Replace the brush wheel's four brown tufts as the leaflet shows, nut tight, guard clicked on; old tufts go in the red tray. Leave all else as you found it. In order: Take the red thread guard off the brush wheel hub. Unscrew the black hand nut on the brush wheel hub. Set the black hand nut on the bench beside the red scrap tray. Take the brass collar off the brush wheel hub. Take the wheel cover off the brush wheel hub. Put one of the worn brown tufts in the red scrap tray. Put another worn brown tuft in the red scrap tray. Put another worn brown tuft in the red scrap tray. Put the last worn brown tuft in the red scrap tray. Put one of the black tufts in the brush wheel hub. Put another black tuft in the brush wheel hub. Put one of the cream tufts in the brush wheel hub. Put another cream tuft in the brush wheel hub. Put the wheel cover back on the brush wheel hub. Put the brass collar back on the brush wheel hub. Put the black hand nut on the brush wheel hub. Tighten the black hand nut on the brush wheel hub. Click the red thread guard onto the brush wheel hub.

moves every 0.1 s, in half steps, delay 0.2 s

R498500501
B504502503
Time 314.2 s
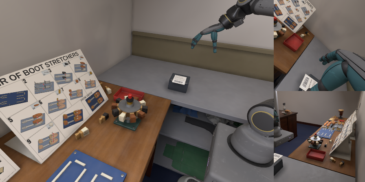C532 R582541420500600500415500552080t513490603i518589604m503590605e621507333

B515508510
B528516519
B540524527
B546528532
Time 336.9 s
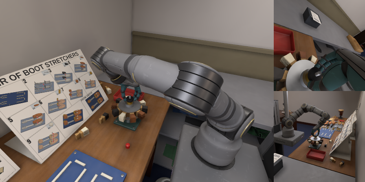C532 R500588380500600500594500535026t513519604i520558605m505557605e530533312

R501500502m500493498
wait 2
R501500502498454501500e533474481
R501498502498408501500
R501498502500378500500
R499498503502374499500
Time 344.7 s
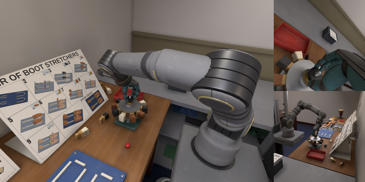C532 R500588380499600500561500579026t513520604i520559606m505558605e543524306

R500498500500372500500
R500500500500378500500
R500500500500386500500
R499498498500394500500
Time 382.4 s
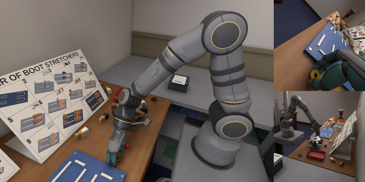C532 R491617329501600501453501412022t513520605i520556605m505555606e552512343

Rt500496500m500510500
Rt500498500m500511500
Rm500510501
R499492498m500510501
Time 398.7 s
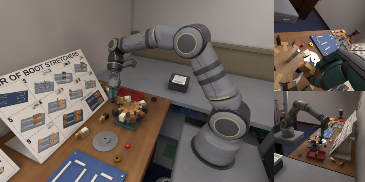C532 R484588381500600501479501402013t513526604i519550605m505552605e547519360

R520484518500604500500
R520488520500606500500
R519492521500606500500
R517494523500606500500
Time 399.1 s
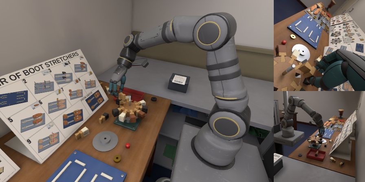C532 R488584384500600500426500433013t513526604i519550605m505552605e559511351

R516496526500606500500
R515498528500606500500
R514500531500602500500
R512502532500596500500
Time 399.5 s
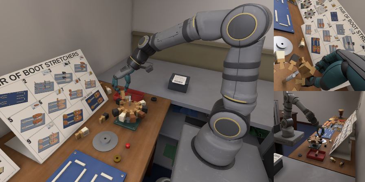C532 R491583388501600500400501495013t513526604i519550605m505552605e571507342

R508504533500592500500
R505504536500588500500
R503506542500588500500
R501512553500592500500
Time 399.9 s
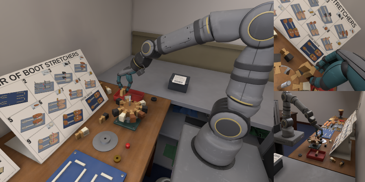C532 R493584394501600499416501553013t513526604i519550605m505552605e574506339

R498518567502596499500
R491528583503594501500
R485538591503584501500
R481552591502560499500
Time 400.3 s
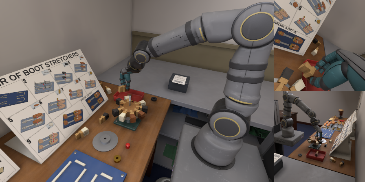C532 R493586404501600498459502591013t513526604i519550605m505552605e565508345

R480558578502538499500
R486556554
R492546531500508500500
R499528513
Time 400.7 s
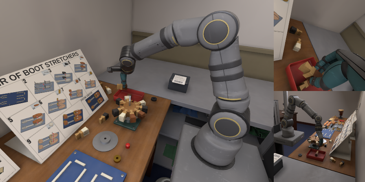C532 R490595419500600499493501600013t513526604i519550605m505552605e551514354

hold
hold
hold
R498516501
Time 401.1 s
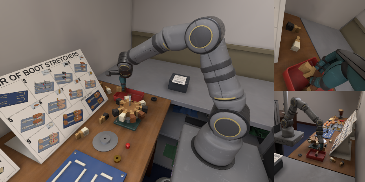C532 R489600422500600499495501600013t513526604i519550605m505552605e549516356

R498534501501502502500
R498550501t500517495i499493498m500492497
R501554502
R501546502
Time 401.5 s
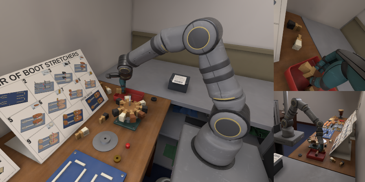C532 R489605422500600499496501600013t512526604i519550605m505552605e547517357

R500534500t500512496i500494498m500493497
R500518500t500504499i500498499m500497499
Rt500499500i500501500m499500500
Rt500499500i499502500m499501500
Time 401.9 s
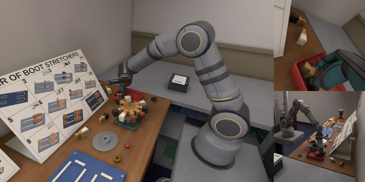C532 R489612422500600499496501600014t512525605i520550605m506553606e544520358

Rt500499500i499502500m500502500
Rt500498500i500503500m500503500
Rt501496500i500505500m500504500
Rt501497500
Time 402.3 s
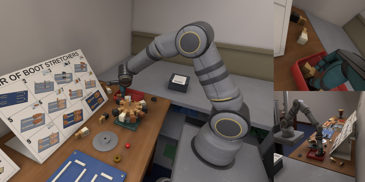C532 R489613422500600499496501600018t512523605i519553605m505555606e544520358

hold
R500496500i501501500
R500480500
R500460500
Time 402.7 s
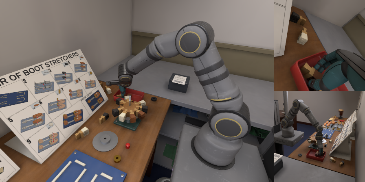C532 R489613422500600499496501600024t512520605i519557605m505558606e544520358

R500438500
R504424494500502500500t500501500
R512410474500512500500
R523404448499522498500
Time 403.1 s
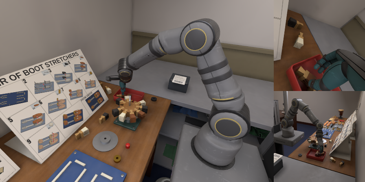C532 R489603421499600499496501600024t512521605i520557605m505558606e548516356

R533410423499532498500
R539424406499538498500
R546440395500544500500
R548452390499546498500
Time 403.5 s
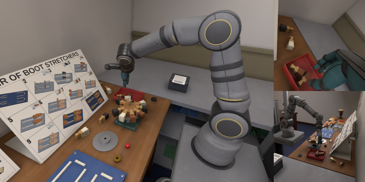C532 R494586409499600499514501599024t512521605i520557605m505558606e557510347

R551466386499548498500
R550480385499550498500
R552498384499550498500
R548518390499546498500
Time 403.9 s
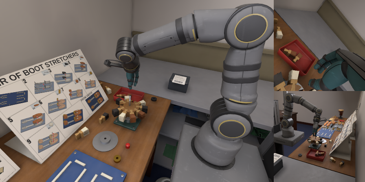C532 R504579388499600500542501591024t512521605i520557605m505558606e566507340

R539548410499538498500
R528570438499528498500
R516580468
R506574487499506498500
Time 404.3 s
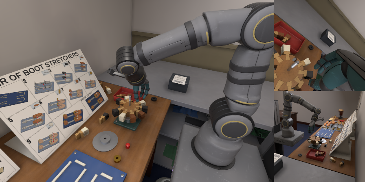C532 R511586371499600500563500577024t512521605i520557605m505558606e568507338

R501558497
R498540501t500504500i500496500m500496500
R501522502t500506500i500495500m500494500
R501512502i500495500m500494500
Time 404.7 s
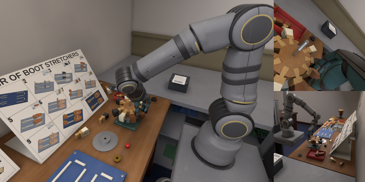C532 R512598369500600500565500576022t512522605i520557605m505558606e562508339

Rt500506500i500494500m500494500
Rt501504499i499498500m500497499
Rt501511496i499496498m500495497
Rt502517494i498493497m500493496
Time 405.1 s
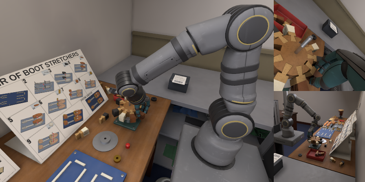C532 R512599369500600500565500576015t512525605i521552606m505553606e561508339

Rt502518494m500492496
R499496503i499492497
R499486503
R501476502
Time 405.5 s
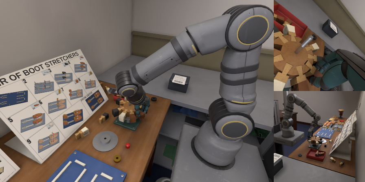C532 R512599369500600500565500576013t513527605i520552605m506553605e561508339

R500468500
R500466500
R499462503
R499460509
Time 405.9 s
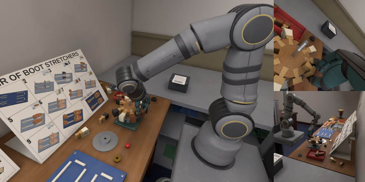C532 R512594369500600500565500576013t513526605i520551605m506553605e564508339

R498456533
R496458562
R494472596500502500500
R492490619
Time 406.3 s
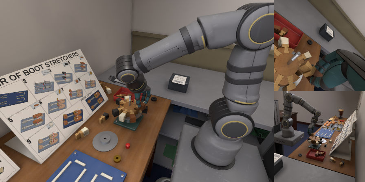C532 R512586374500600500565500576013t513526605i520551605m506553605e567507339

R490510630500502500500
R490522632
R491534629502502499500
R492542625
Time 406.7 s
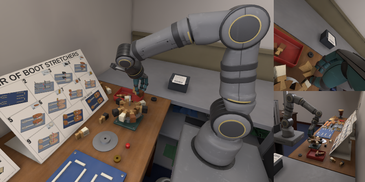C532 R510586397500600499566500575013t513526605i520551605m506553605e560509344

R493550610
R494552590t501517494i499494498
R495548560501500502500
R496542536
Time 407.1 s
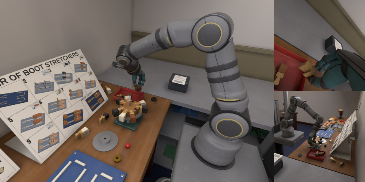C532 R509595417501600500567500574013t513526605i520551605m506553605e550515353

R497526516
R500512506
hold
hold
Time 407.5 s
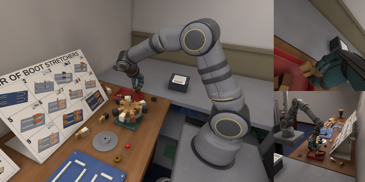C532 R508600422500600500567500574013t513527604i520552605m506553605e547518356

R500502500
R500514500e499504509
R500532500
R500548500
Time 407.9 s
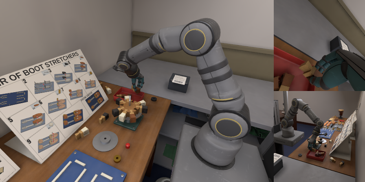C532 R508601422500600500567500574013t513527604i520552605m506553605e546518357

R500554500501502502500
R498546501
R500532500t501513496i499495499m499493498
R501518502t500504499i500498500m500498499
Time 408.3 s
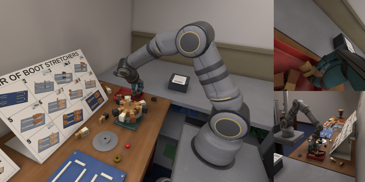C532 R508610422499600500568500574013t513527604i520552605m506553605e544520359

Rt500499500i500501500m500501500
Rt500499500
Rt500498500i500502500m500502500
Rt500498500i500502500m500502500
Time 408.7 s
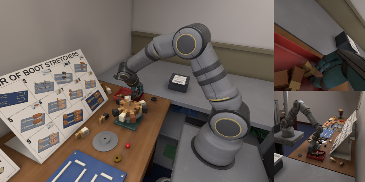C532 R508613422499600500568500574016t512525605i520553605m506555606e543521359

Rt500497500i500504500m500504500
Rt500497500i500502500m500502500
Ri500502500
R500496500
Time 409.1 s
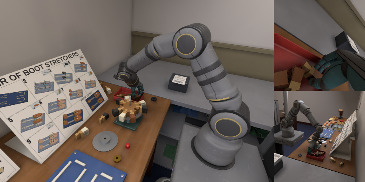C532 R508613422499600500568500574023t512522605i520556605m506558606e543521359

R500480500
R500460500
R499438498
R500420494499502498500
R497404475499506498500
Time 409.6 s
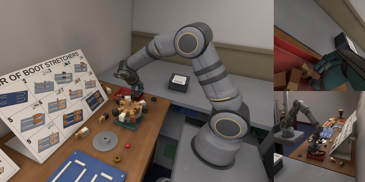C532 R508608422499600500568500574024t512521605i520557605m506558606e545519358

R496394455499514498500
R493398426500522500500
R492412405500530500500
R489432387500534500500
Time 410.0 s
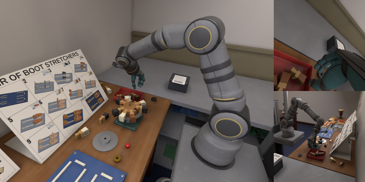C532 R508590416500600500572500570024t512521605i520557605m506558606e551514352

R487450376499538498500
R490468371499538498500
R488484368497540499500
R488506368497540499500
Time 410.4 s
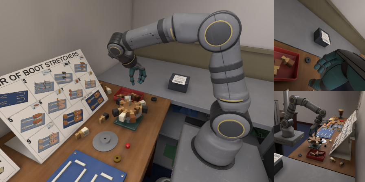C532 R506578396499600501585500553024t512521605i520557605m506558606e554511346

R488528374497540499500
R491556397499532498500
R493576426499524498500
R497586458
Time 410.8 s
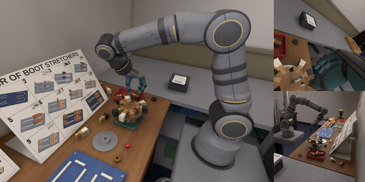C532 R504580372500600501595500530024t512521605i520557605m506558606e552511342

R500580483498506501500
R501562497
R501544502t500504500i500497500m500496500
R499526503t500506500i500495500m500494500
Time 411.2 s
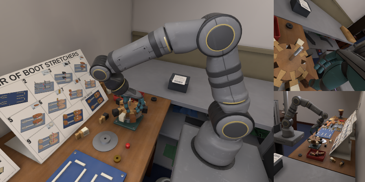C532 R503594364500600501597500523024t512521605i520557605m506558606e547514342

Ri500495500m500494500
Rt500505500i500495500m500494500
Rt501502499i500499500m499498499
Rt501508498i499497499m499496498
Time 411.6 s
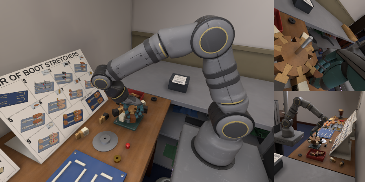C532 R503599364500600500597500523016t512525605i520553605m506553606e546515343

R500502500t502515495i499494498m499493496
Rt502518494i499493497m500492496
R500498500
R501486502i499493497m499491496
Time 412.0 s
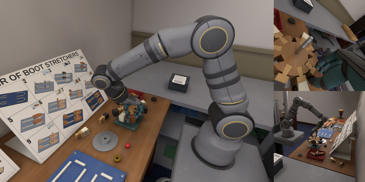C532 R503599364500600500597500523013t513526605i520552605m505552605e546515343

R501474502
R501466502i499493498
R501462502
R503458501
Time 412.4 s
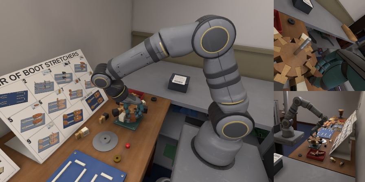C532 R503596364500600500597500523013t513526604i520552605m505552605e547514342

R509454507
R530450527500494500500
R549452556500490500500
R548468593500486500500
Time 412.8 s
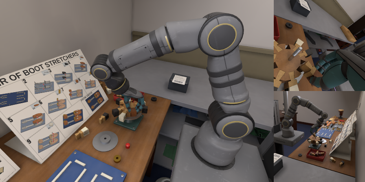C532 R504588365500600500597500523013t513526604i520552605m505552605e552512342

R529490622500486500500
R498508636501486497500
R473518638502488499500e451528551
R456524637502488499500t501517495i499492498m500491497
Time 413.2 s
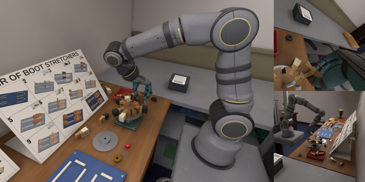C532 R512583382499600500595501531013t513526604i520552605m505552605e555511345

R445528632501490502500
R437532627502490499500
R435538621503492501500
R437544610503494501500
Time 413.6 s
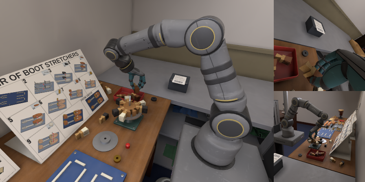C532 R504588407500600500593500537013t512526605i520552605m505552606e542520356

R444548594501494502500
R457548566
R473544540
R486528520
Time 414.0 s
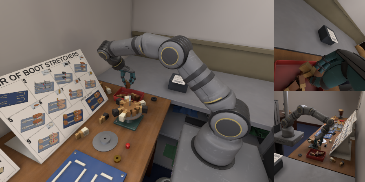C532 R493595426500600500591500541013t512526605i520552605m505552606e531538367

R495514508
hold
hold
hold
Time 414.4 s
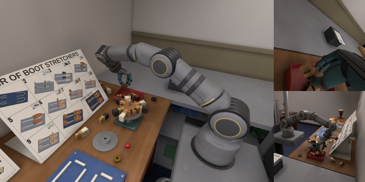C532 R490600430500600500591500541013t512526605i520552605m505552606e529542369

R498514501501498502500
R498532501
R500548500
R500552500
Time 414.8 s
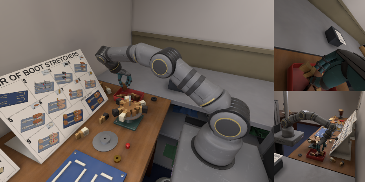C532 R490603430499600501591501542013t512526605i520552605m505552606e529542369

R500546500
R500534500t500513496i499494498m500493497
R500518500t500504499i499498499m500498499
R500508500t500499500i500501500m500501500
